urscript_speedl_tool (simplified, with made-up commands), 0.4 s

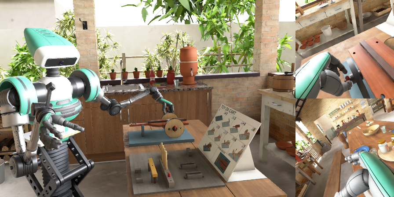R -251 252 769, 89 34 -30, -29 -8 -95, 96, tips 15 -12 123, 21 106 124, 4 106 125, -13 107 122, -28 104 102. L 132 482 1790, 3 94 -33, -100 0 -8, 10, tips 15 -29 124, 15 -65 125, 6 -43 74, -10 -40 66, -21 -39 59. Base. Camera 603, -1 19 98, 100 4 0

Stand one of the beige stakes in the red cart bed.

right: speedl(in_tool([0.000, 0.000, 0.000, 0.00, 0.00, 0.00]), a=5)
right: rq_move(0)
right: set_thumb([0.000, 0.000, 0.000])
right: set_index([0.000, 0.000, 0.000])
right: set_middle([0.000, 0.000, 0.000])
right: set_ring([0.000, 0.000, 0.000])
right: set_little([0.000, 0.000, 0.000])
left: speedl(in_tool([-0.005, -0.009, 0.010, 0.00, 0.02, 0.00]), a=5)
left: rq_move(228)
left: set_thumb([0.000, 0.000, 0.000])
left: set_index([0.000, 0.000, 0.000])
left: set_middle([0.000, 0.000, 0.000])
left: set_ring([0.000, 0.000, 0.000])
left: set_little([0.000, 0.000, 0.000])
set_base([0.000, 0.000, 0.000])
